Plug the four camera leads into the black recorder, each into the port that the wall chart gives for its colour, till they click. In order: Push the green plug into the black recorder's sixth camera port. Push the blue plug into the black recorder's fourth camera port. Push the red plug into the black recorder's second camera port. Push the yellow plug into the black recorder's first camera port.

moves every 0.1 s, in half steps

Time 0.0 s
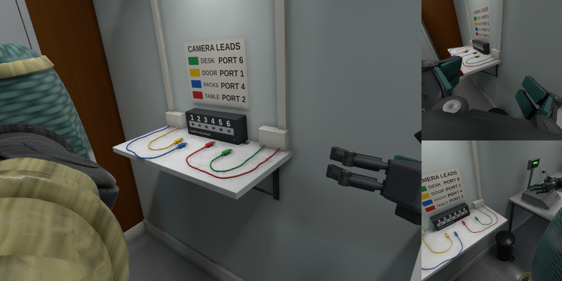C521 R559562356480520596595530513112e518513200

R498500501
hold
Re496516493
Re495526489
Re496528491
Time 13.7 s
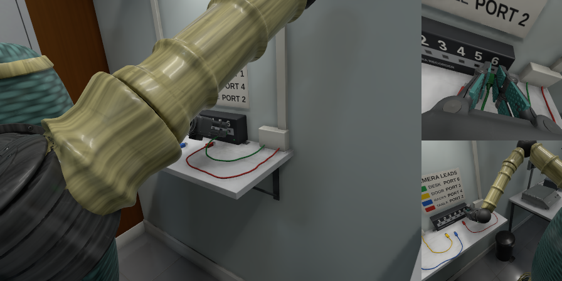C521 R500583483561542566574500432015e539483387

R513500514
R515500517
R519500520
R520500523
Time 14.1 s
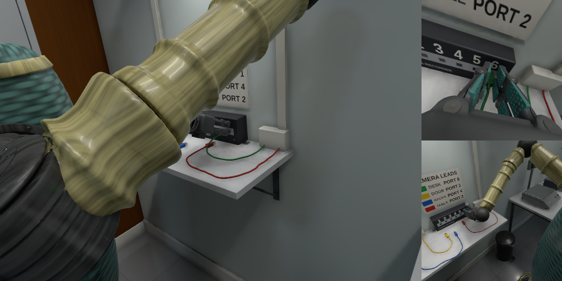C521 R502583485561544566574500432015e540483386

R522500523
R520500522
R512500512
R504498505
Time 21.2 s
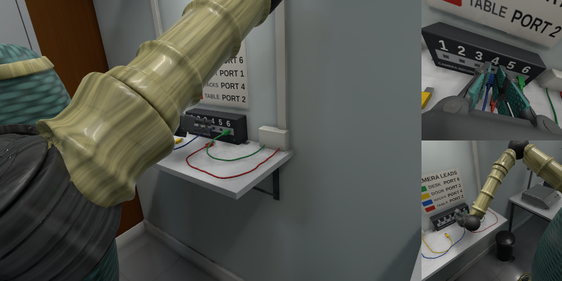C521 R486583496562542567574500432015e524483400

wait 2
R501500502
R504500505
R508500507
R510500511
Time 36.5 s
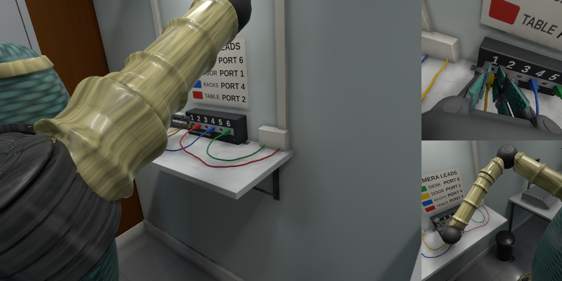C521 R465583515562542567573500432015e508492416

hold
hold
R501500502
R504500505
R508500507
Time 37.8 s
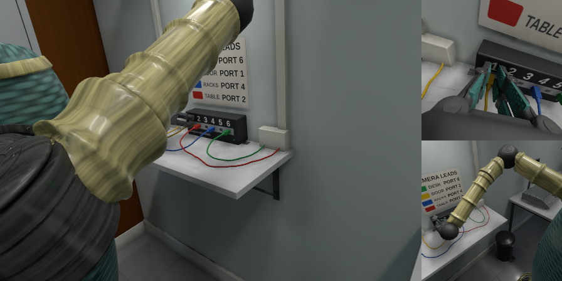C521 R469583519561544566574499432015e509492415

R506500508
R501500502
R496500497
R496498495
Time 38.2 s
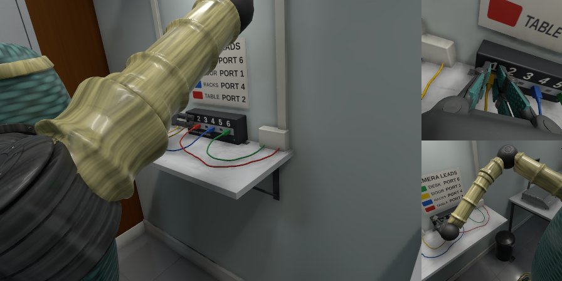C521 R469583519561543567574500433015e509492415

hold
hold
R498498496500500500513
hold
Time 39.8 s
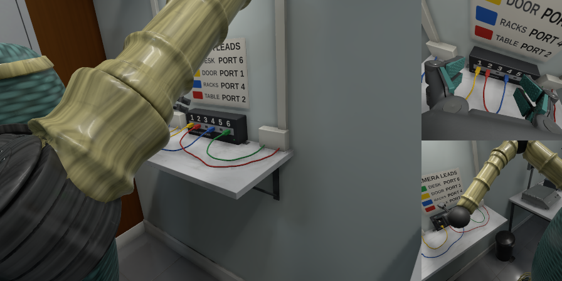C521 R464560497558552563574500433112e516474401

R503462461
R502474472496502502500
R500484482
hold
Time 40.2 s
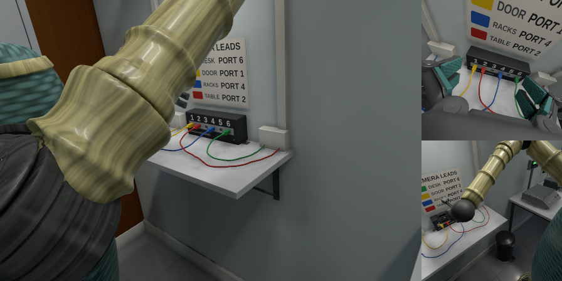C521 R464554491557554562574500432112e519470395

hold
hold
hold
hold
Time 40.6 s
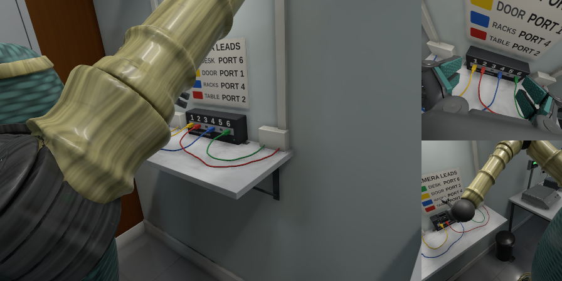C521 R464554491557554562574500432112e519470395

hold
hold
hold
hold
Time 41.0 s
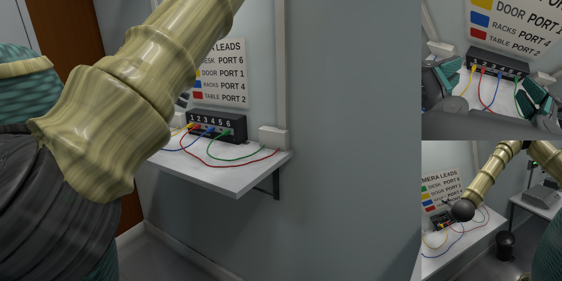C521 R464555491557554562574500432112e519470395

done
